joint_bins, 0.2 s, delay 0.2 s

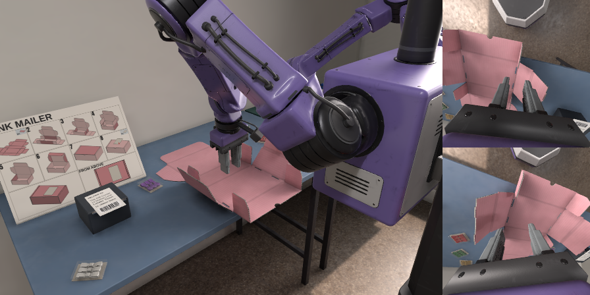R joints 129 37 41 120 -64 -51 52, 461 -122 180, 17 18 -97, -49 87 7, 50. L joints 141 24 30 125 -52 -41 76, 417 130 170, 10 -11 -99, -1 99 -11, 30. Torso joints 761. Base. Camera -206 669 650, 69 -56 -46, -64 -76 -3

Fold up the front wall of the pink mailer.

118 111 134 142 69 121 152 137 127 102 122 129 102 148 156 82 128 128 128 128
